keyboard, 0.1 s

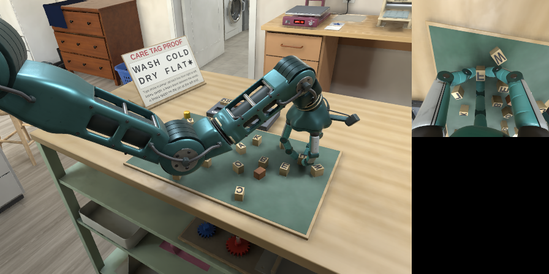R 214 461 590, 0 100 0, -80 0 -60, 18, tips 0 -17 152, 16 9 152, -14 8 151. Base. Camera 494, -3 55 83, 100 6 0

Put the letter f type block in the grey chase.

> r5 x15
